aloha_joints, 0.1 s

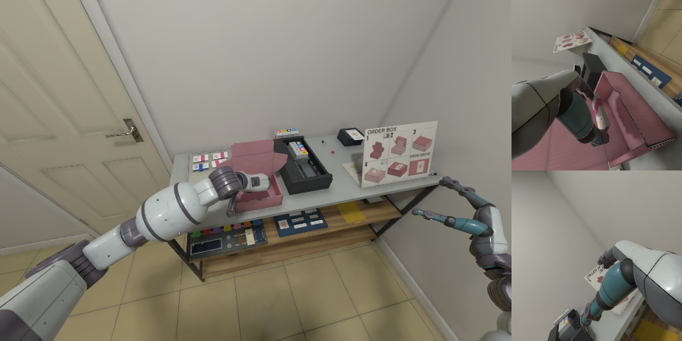R joints -15 18 45 122 100 -26 8, 461 -549 273, 84 53 -13, 53 -76 37, 119, tips 21 -14 152, 30 130 154, 6 130 154. L joints 49 36 -56 120 25 -59 -24, 639 5 125, 63 14 -76, -21 98 0, 57, tips 21 -6 153, 21 -111 155, 9 -56 79. Torso joints 539. Base. Head 0 45. Camera 149 -1 699, 71 0 -70, 0 -100 0
[0.852, 0.628, -0.970, 2.086, 0.443, -1.028, -0.410, 0.48, 0.021, -0.006, 0.153, 0.021, -0.111, 0.155, 0.009, -0.056, 0.079, -0.262, 0.313, 0.787, 2.130, 1.744, -0.447, 0.132, 1.00, 0.021, -0.014, 0.152, 0.030, 0.130, 0.154, 0.006, 0.130, 0.154, 0.539, 0.000, 0.000, 0.000, -0.002, 0.781]

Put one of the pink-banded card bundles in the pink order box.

[0.857, 0.595, -0.979, 2.079, 0.428, -1.055, -0.400, 0.35, 0.021, -0.016, 0.153, 0.022, -0.101, 0.155, 0.009, -0.055, 0.080, -0.263, 0.312, 0.787, 2.132, 1.744, -0.447, 0.132, 1.00, 0.021, -0.014, 0.152, 0.030, 0.130, 0.154, 0.006, 0.130, 0.154, 0.539, 0.000, 0.000, 0.000, -0.003, 0.781]
